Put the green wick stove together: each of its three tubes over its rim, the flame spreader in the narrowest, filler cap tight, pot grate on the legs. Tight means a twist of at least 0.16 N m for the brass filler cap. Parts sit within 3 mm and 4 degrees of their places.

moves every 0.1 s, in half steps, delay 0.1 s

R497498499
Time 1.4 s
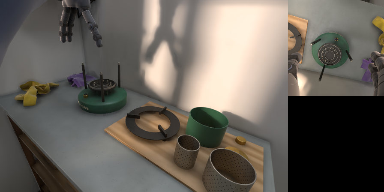C527 R435519411500600500410500543152t500408677i515590678m485590678e504433326

B500500494
B500500479
B500500462
B500500452
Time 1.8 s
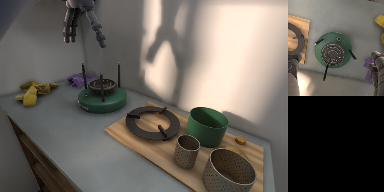C527 R445519409500600500412500548152t500408677i515590678m485590678e509433320

B500500452
B500500463
B500500482
hold
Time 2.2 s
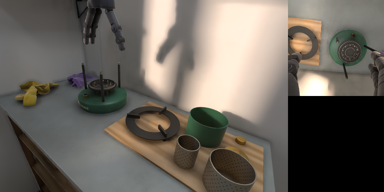C527 R462519402499600500418499557152t500408677i515590678m485590678e516433307

hold
hold
hold
hold
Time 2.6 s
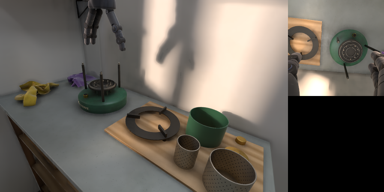C527 R462519402500600500418500557152t500408677i515590678m485590678e516433307

hold
hold
R514508483t500504500i500496500m500496500e508486477
R534518466t500512500i500488500m500488500e516468450
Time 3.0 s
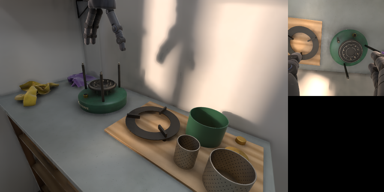C527 R462520401500600499418500557152t500409677i515589678m485589678e517432306

R554524445e525458425
R565530435t500510499i500489499m500489499e527454412
R571536429500496500500t500508499i500490499m500490499e535466415
R571538429500492500500t500507500i500489500m500489500e553490426
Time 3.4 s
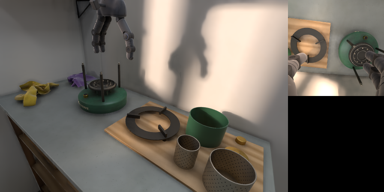C527 R476527389500600500417500556128t500423677i515574678m485574678e522422289

R572540431500484500500t500506500i500488500m500488500e566510434
R573538433500478500500t500506500i500494500m500494500e571520438
R572536431500472500500t500507500i500495500m500495500e575530441
R571538429500470500500t500508500i500497500m500497500e568530440
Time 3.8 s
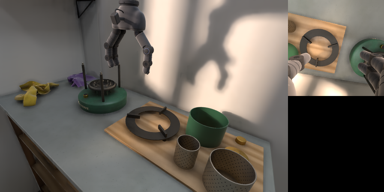C527 R491535374500600500410500543111t500431677i515564678m485564678e537426275

R571540429499466498500t500499500i500496500m500496500e558524436
R569538430499464498500t500508501i500489500m500489500e551520435
R570538432499464498500t500503500i500499500m500499500e549520435
R570540432499466498500t500510500i500494500m500494500e548524433
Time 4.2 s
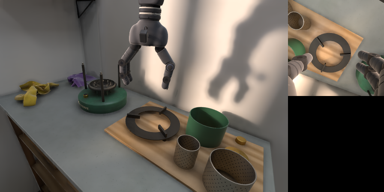C527 R506544360500600501402500518097t500437677i515557678m485557678e548430260

R570542432499468498500t500500499i500505500m500505500e546526434
R569542430499470498500e545528432
R570542432499472498500e543530433
R568544433499474498500e546540434
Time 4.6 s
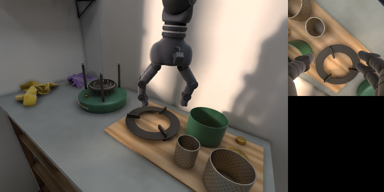C527 R522554345500600501400500496100t500438676i515561678m485561678e557436245

R566544434499482498500t500499500e561566437
R564546438499490498500e560572440
R549542453
R530536468
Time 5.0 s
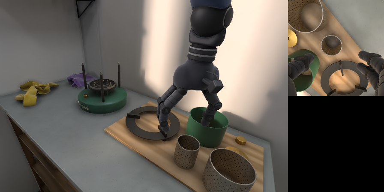C527 R535564333499600501401499486101t500437676i515561678m485561678e568448233

R510518485
R502504495
hold
hold
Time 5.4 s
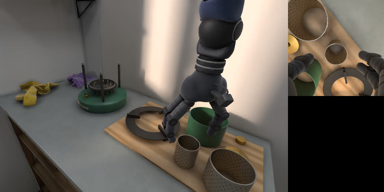C527 R537566331500600500401500487101t500437676i515561678m485561678e569450231

hold
hold
R496496500
R496494500
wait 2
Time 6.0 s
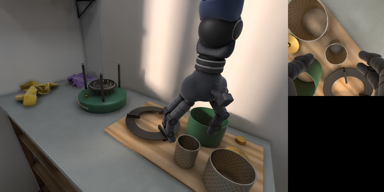C527 R537566331500600500401500487101t500437676i515561678m485561678e569450231

hold
R496514502t500506500i500495500m500495500
R496534502
R498550501t500505500i500495500m500495500e515526515
R498556501i500497500m500497500e515528515
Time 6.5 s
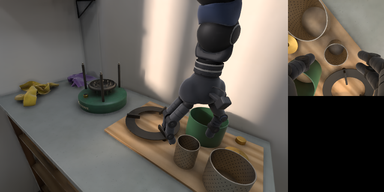C527 R537571331500600500401500487093t500442676i515558678m485558678e571452234

R498546501e518534513
R497530499t500498500e521536505
R497512499t500503500i500495500m500495500e515526499
Rt500501500i500498500m500498500
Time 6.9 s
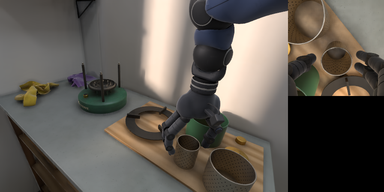C527 R537580331500600500401500487091t500442676i515556678m485556678e574458236

Rt500506500i500495500m500495500
Rt500504500i500496500m500496500
Rt500512500i500488500m500488500
Rt500512500i500488500m500488500
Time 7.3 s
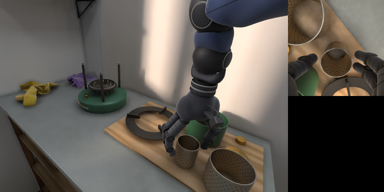C527 R537580331500600500401500487081t500447676i515550678m485550678e574458236

Rt500512500i500488500m500488500
Rt500502500i500499500m500499500
Rt500505499i500496499m500496499
Rt500509498i500493499m500493499
Rt500512498i500490499m500491499
R497496499i500491499
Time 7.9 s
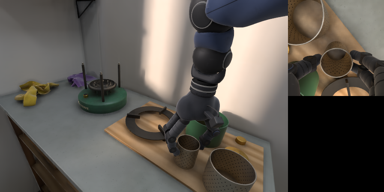C527 R537580331500600500401500487059t500458676i515540678m485539678e574458236

R497490499t500512498i500490499m500491499
R497480499m500490498
R497466499i500490498
R497458499
R497458499
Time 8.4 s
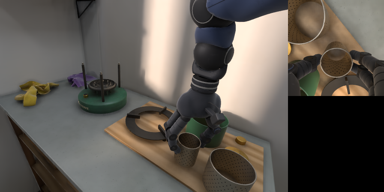C527 R537576331500600500401500487058t500458676i515539678m485539678e573456234

R497464499e492486490
R498478501
hold
R497498499
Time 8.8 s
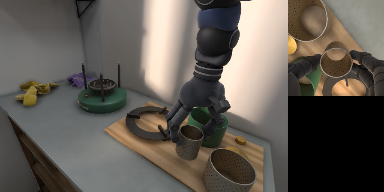C527 R537570331500600500401500487058t500458676i515539678m485539678e571453233

hold
hold
hold
R482484517
R465468533
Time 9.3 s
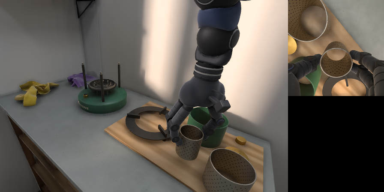C527 R537570331500600500401500487058t500458676i515539678m485539678e571453234

R448454551500502500500e473468551
R438446561500504500500e467462561
R432442567500510500500e464462568
R432444567500516500500e463466566
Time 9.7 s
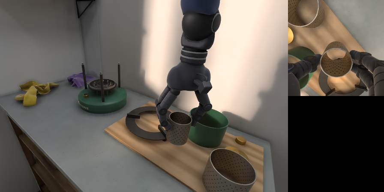C527 R526561343500600500401500489058t500458676i515539678m485539678e564444247

R432446567501522502500e460470565
R433446569501524502500e459474566
R431446570501528502500e458476569
R429448571500530500500e456478570
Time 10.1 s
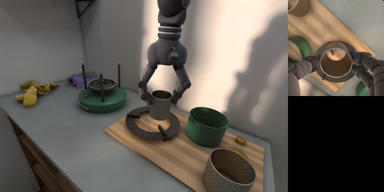C527 R513550357500600500400500505058t500458676i515539678m485539678e554437261

R429450571500530500500e454480571
R429452571500530500500e453484569
R429454571501532502500e438470561
R429456571501532502500e424460557
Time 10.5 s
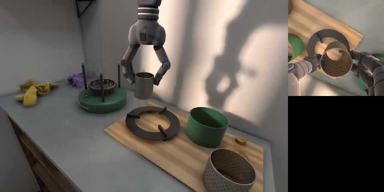C527 R499540372500600499404500527058t500458676i515539678m485539678e542432276

R428456572500532500500e428470560
R426458573500532500500e437488569
R427462574500532500500e442496568
R427466574503530501500e435496568
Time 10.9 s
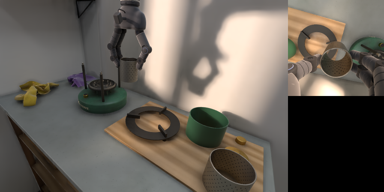C527 R484531388500600499413500549058t500458676i515539678m485539678e527427290

R424472574503526501500e416482560
R422474575502524499500e410484561
R421478577500522500500e417500568
R424486578500520500500e426516573
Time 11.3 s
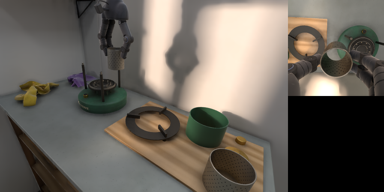C527 R469526404500600499424500565058t500458676i515539678m485539678e508424303

R426496577503512501500e427520570
R428504572503506501500
R440510558
R457510542
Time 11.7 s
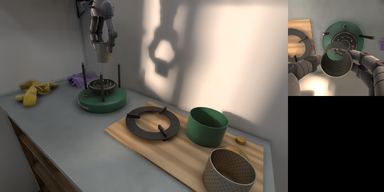C527 R454526420499600499430500571058t500458676i515539678m485539678e493428316

R476506522
hold
hold
hold
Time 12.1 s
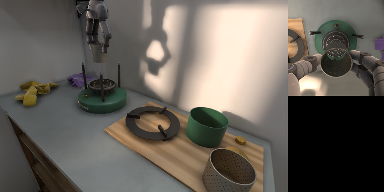C527 R450527424499600499430500571058t500458676i515539678m485539678e491429319

hold
hold
R497516499
R497536499
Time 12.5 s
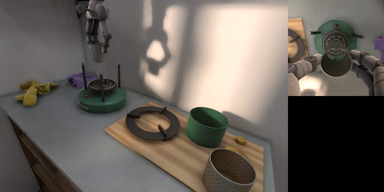C527 R450527424499600500430500571058t500458676i515539678m485539678e492430319

R498558501502502499500e516528521
R498566501
R496572497
R496570497500500500500
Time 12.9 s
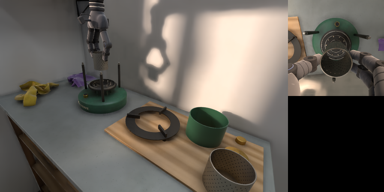C527 R450540424499600500430500572058t500458676i515539678m485539678e496436323

R496558497
R497542499
R497520499
hold
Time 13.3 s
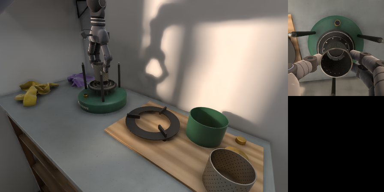C527 R450552424499600500430500572058t500458676i515539678m485539678e499442326

hold
R497498499
hold
hold
hold
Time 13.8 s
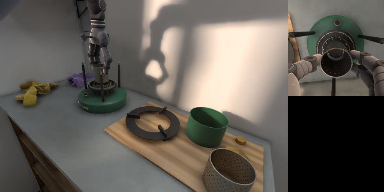C527 R450552424499600500430500572058t500458676i515539678m485539678e500442326

R499500498
hold
hold
hold
R497508499
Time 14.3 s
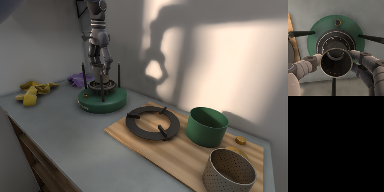C527 R450552424499600500430500572058t500458676i515539678m485539678e500442326

R497518499501500497500e496508509
R497524499e497510511
R496520497e501512511
R496512497e505512509
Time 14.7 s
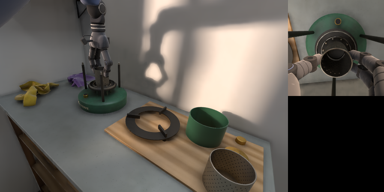C527 R450557424501600500430500572058t500458676i515539678m485539678e500443327

R497504499t500509499i500493499m500493499e501508506
Rt500503500i500498500m500498500e499504503
Rt500499500i500501500m500501500
Rt500498500i500502500m500502500
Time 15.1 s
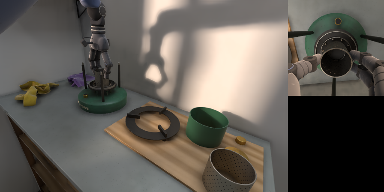C527 R450557424500600500430500572061t500457677i515540678m485540678e500443328

Rt500497500i500503500m500503500
Rt500496500i500504500m500504500
Rt500488500i500512500m500512500
Rt500490500i500512500m500512500
Ri500509500
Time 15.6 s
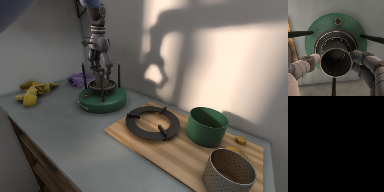C527 R450558424500600500430500571080t500447677i515550678m485550678e500443328

hold
hold
hold
R499478498
R499458498
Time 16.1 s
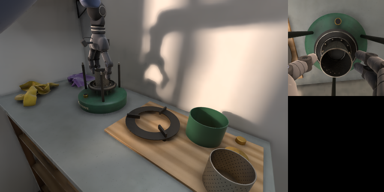C527 R450557424500600500430500571086t500445677i515554678m485554678e500443327

R504442491
R514438481
R539446458e528466455
R559462438e554470441
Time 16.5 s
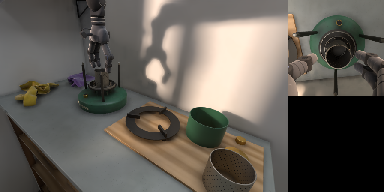C527 R453546421500600501430500571086t500445677i515554678m485554678e502436320

R572476424e572478436
R577486419e578486434
R577494419e576490431
R575498420t500496500i500504500m500504500e573494430
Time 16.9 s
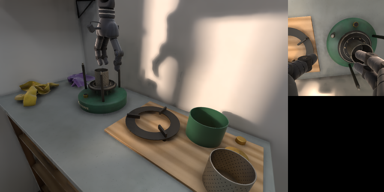C527 R468542406500600501430500571086t500445677i515554678m485554678e518432305

R573502421t500487500i500513500m500512500e570498432
R575504420t500483500i500520500m500520500e569500430
R575506420t500478500i500523500m500523500e565502428
R575508420t500484500e563506424
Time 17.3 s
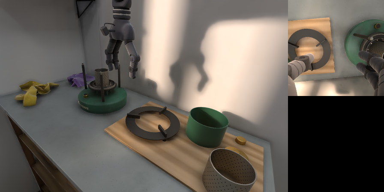C527 R484543389500600501430499571114t500431677i515568679m485568678e533431289

R575510420e561508423
R575510420t500496500e558510423
R576510422e555512422
R575512420e554516420
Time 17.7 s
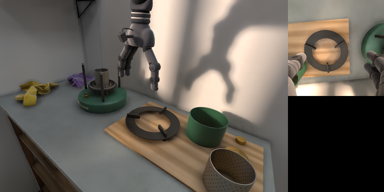C527 R501545372500600501430499571139t500418677i515580679m485580678e546433271

R575514420e552518419
R573514421e549520419
R573516421e544522419
R573516421e542524415
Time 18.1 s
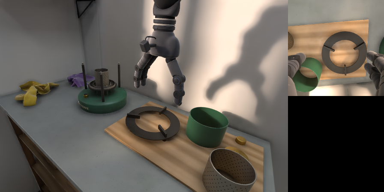C527 R517549356500600501430499571140t500417677i515580679m485580678e556437253

R573518421e541528416
R574518423e538530415
R574520423e536534416
R574520423e534536416
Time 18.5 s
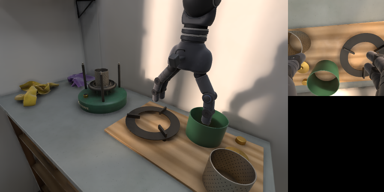C527 R533553339500600501430499571140t500417677i515580679m485580678e565443234

R573522421e531540415
R571524422e527542417
R572526424e524546419
R568526429e522546424
